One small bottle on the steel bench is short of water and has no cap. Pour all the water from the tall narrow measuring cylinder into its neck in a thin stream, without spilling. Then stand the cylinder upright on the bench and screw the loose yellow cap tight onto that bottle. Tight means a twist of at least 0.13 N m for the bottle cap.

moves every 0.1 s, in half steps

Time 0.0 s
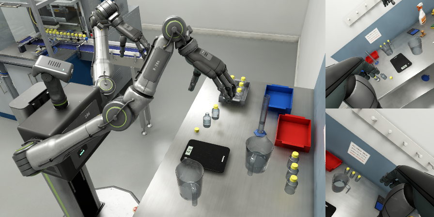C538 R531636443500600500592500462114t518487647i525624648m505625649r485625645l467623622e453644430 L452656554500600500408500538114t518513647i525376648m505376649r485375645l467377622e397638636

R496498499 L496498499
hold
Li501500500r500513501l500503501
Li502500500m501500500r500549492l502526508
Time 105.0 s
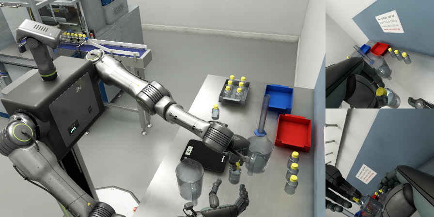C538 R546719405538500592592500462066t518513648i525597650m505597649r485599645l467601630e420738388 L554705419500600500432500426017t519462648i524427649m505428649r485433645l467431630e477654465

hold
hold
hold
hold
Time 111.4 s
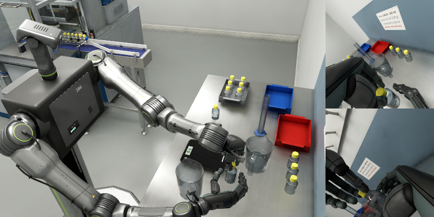C538 R549722421538500592592500462060t518517648i525595649m505594649r486596645l467598630e423740400 L551708422500600500432500426017t517462648i524428649m504428649r485433645l467431630e479673468

hold
hold
hold
hold
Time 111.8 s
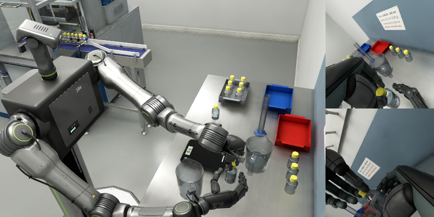C538 R549722421538500592592500462060t518517648i525595649m505594649r486596645l467598630e423740400 L551708422500600500432500426017t517462648i524428649m504428649r485433645l467431630e479673468

L494496510
hold
L494498510
L496498507
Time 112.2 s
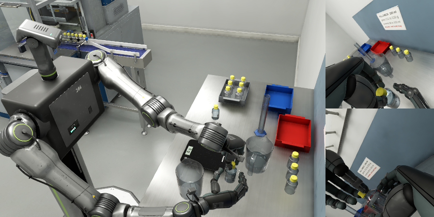C538 R549722421538500592592500462060t518517648i525595649m505594649r486596645l467598630e423740400 L551707422500600500432500426017t517462648i524428649m504428649r485433645l467431630e479674468

hold
hold
hold
hold
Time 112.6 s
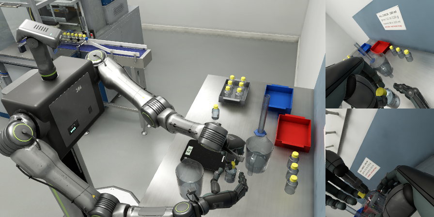C538 R549722421538500592592500462060t518517648i525595649m505594649r486596645l467598630e423740400 L551708422500600500432500426017t517462648i524428649m504428649r485433645l467431630e479675468

hold
Rt500501500i500499500m500499500r500499500l500499500
Rt500505500i500495500m500496500r500496500l500496500
Ri500495500r500495500l500495500
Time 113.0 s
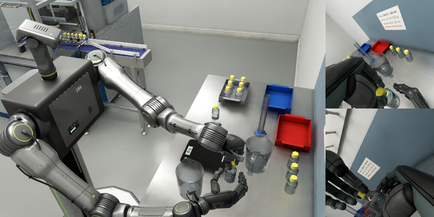C538 R549722421538500592592500462057t518518648i525593649m505593649r486594645l467596630e423740400 L551708422500600500432500426017t517462648i524428649m504428649r485433645l467431630e479675468

Rt500505500i500495500m500496500r500495500l500495500
Rt500504500i500494500m500496500r500495500l500495500
Rt500504500i500495500m500496500r500495500l500495500
Rt500503500i500494500m500496500r500495500l500495500
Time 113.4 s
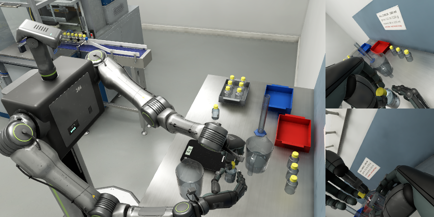C538 R549722421538500592592500462045t518524648i525586649m505587649r486588645l467589630e423740400 L551708422500600500432500426017t517462648i524428649m504428649r485433645l467431630e479675468

Rt500504500i500494500m500496500r500495500l500495500
Ri500494500m500496500r500495500l500495500
Rt500499500i500500499m500496500r500495500l500495500
Ri500500499m500496500r500495500l500495500
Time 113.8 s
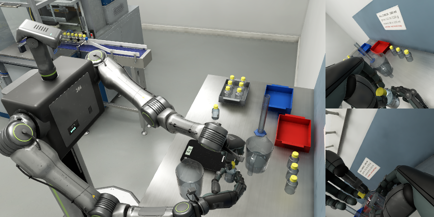C538 R549722421538500592592500462040t518524648i525582650m505582649r486582645l467583630e423740400 L551708422500600500432500426017t517462648i524428649m504428649r485433645l467431630e479675468

Rm500496501r499500500l500495500
Rt500502500i500501500m500501500r499500500l500498500
Rt500509499i500497500m500500499r500499500
Rt501517497i500493499m500497498
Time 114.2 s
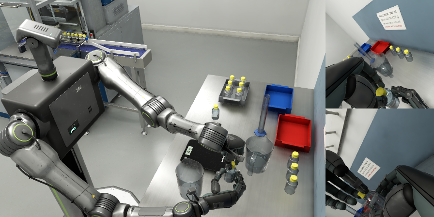C538 R549722421538500592592500462040t518524648i525582649m505582649r485581645l467579630e423740400 L551708422500600500432500426017t517462648i524428649m504428649r485433645l467431630e479675468

Rt501522495i500490498m500494498r501496499
Rt501520495
Rt501520495i499489497m500493498l501499500
hold
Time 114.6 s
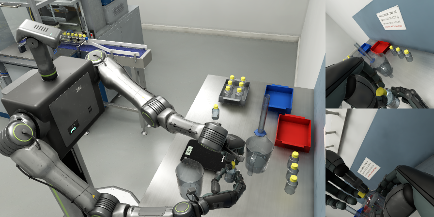C538 R549722421538500592592500462037t518527648i525581649m505581649r485580645l467579630e423740400 L551708422500600500432500426016t518462648i524428649m504428649r485433645l467431630e479675468

Rr500496499
Ri500490498
hold
hold
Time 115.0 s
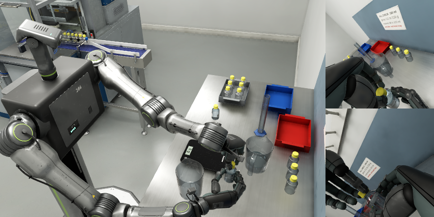C538 R549722421538500592592500462036t518526648i525581649m505580649r485580645l468578630e423740400 L551708422500600500432500426016t518462648i524428649m504428649r485433645l467431630e479675468

hold
hold
hold
hold
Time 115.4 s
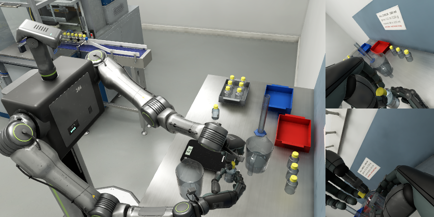C538 R549722421538500592592500462036t518526648i525581649m505580649r485580645l468578630e423740400 L551708422500600500432500426016t518462648i524428649m504428649r485433645l467431630e479675468

hold
hold
hold
hold
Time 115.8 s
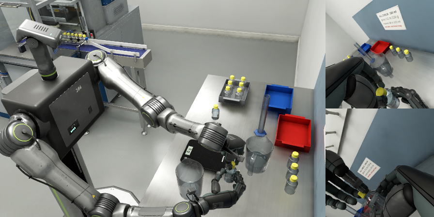C538 R549722421538500592592500462036t518526648i525581649m505580649r485580645l468578630e423740400 L551708422500600500432500426016t518462648i524428649m504428649r485433645l467431630e479675468

hold
hold
hold
hold
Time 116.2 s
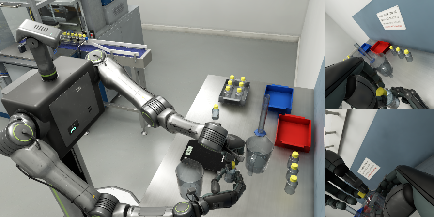C538 R549722421538500592592500462036t518526648i525581649m505580649r485580645l468578630e423740400 L551708422500600500432500426016t518462648i524428649m504428649r485433645l467431630e479675468

hold
hold
hold
hold
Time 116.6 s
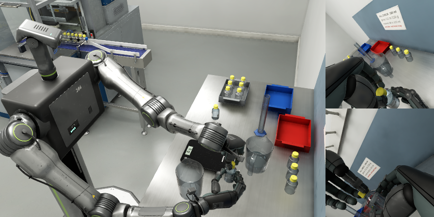C538 R549722421538500592592500462036t518526648i525581649m505580649r485580645l468578630e423740400 L551708422500600500432500426016t518462648i524428649m504428649r485433645l467431630e479675468

hold
hold
hold
hold
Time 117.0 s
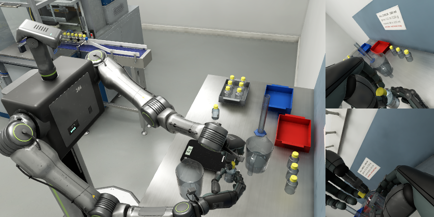C538 R549722421538500592592500462036t518526648i525581649m505580649r485580645l468578630e423740400 L551708422500600500432500426016t518462648i524428649m504428649r485433645l467431630e479675468

hold
L497498505500518500500t503473491i499517494m501510496
L497498503500538500500t504468488i499520492m501511495
L495498504500560500500
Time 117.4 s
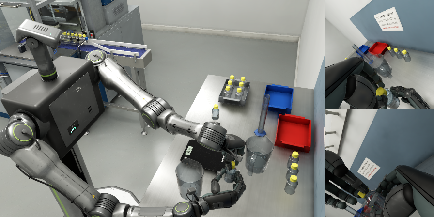C538 R549722421538500592592500462036t518526648i525581649m505580649r485580645l468578630e423740400 L551708422500600500427500432016t519461648i524428649m504428649r485433645l467431630e479679469

L495498505500572500500m501512495
L495498505499582498500t501469487
L495498505499594498500
L495498505499608498500
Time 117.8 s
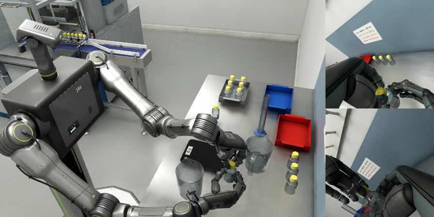C538 R549722421538500592592500462036t518526648i525581649m505581649r485580645l468578630e423740400 L550708422500600500404500471015t520461648i524427650m504428649r485433645l467431630e478695474

L495498505500616500500
L495498505500620500500
L495498505500622500500t499470488i500521492
L495498505498624501500
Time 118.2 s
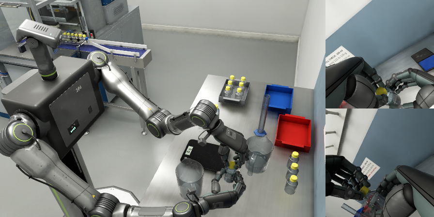C538 R549722421538500592592500462036t518526648i525581649m505581649r485580645l468578630e423740400 L550708422500600501407499536015t520461648i525427650m504428649r485433645l467431630e482705484

L496498507498624501500
L496498507498622501500
L496498507496620501500
L495496505497618503500
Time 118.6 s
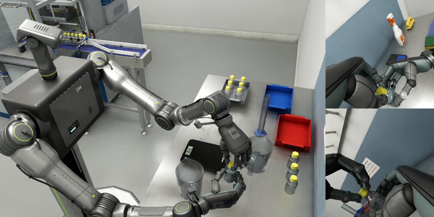C538 R550722421538500592592500462036t518526648i525581649m505581649r485580645l468578630e423740400 L549708423501600502452499588015t519461648i526428649m504428649r485433645l467431630e491702495

L497496505497610503500
L497496505499602502500
L497498505499592502500
L497496505499580502500
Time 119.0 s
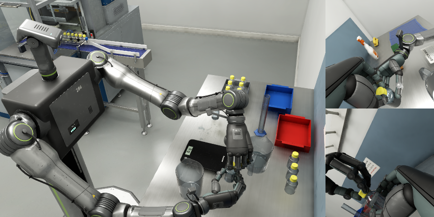C538 R550722421538500592592500462036t518526648i525581649m505581649r485580645l468578630e423740400 L550708423501600501510499599015t519461648i526428649m504428649r485433645l467431630e498689498

Rt502520496r500496499 L495496505499564502500
L495496505498540501500
hold
hold
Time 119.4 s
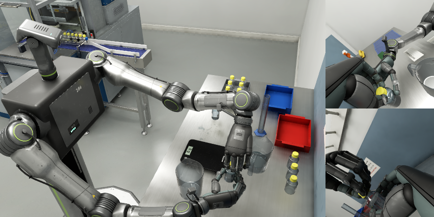C538 R549722421538500592592500462036t519526648i525581649m505580649r485579645l468578630e423741400 L550708423500600500538500593015t519461648i526428649m504428649r485433645l467431630e500677496

hold
hold
Lt499470489i498521492m502513494
hold
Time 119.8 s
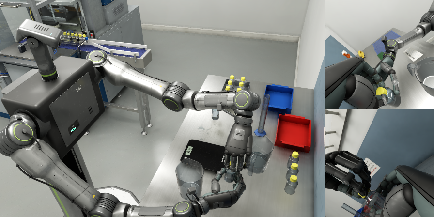C538 R550722421538500592592500462036t519526648i525581649m505580649r485579645l468578630e423740400 L550708423500600500538500592015t519461648i525428649m504428649r485433645l467431630e500677496

L494498502
L496498499t500468487i499519492
hold
hold
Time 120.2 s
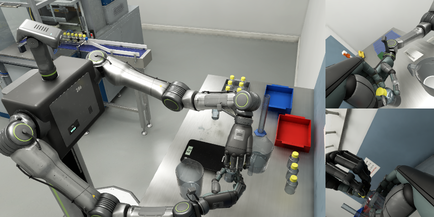C538 R550722421538500592592500462036t519526648i525581649m505580649r485579645l468578630e423740400 L550708423500600500538500593016t516462648i526430649m505428649r485433645l467431630e500677495

Lt503468487i498518493
hold
L495498504
hold
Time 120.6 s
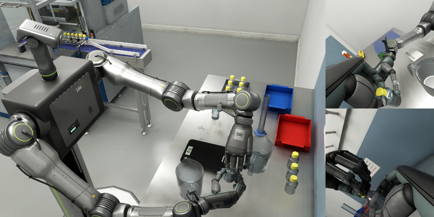C538 R550722421538500592592500462036t519526648i525581649m505580649r485579645l468578630e423740400 L550708423500600500538500593016t516462648i525429649m505427649r485433645l467431630e500676495

Rt499520496i500489497
hold
Lt505468487
L495498504500496500500
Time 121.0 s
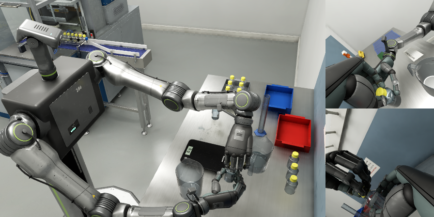C538 R550722421538500592592500462036t519526648i525581649m505580649r485579645l468578630e423740400 L550708423500600500538500592016t516462648i525429649m505427649r485433645l467431630e500677495

L495498504500492500500t504471489i498516494m500512494
L495498504500490500500t501486497i499508498m500505498
Lt499500500i501500500m501500500
Lt499500500i501500500m501499500r500499500l500499500
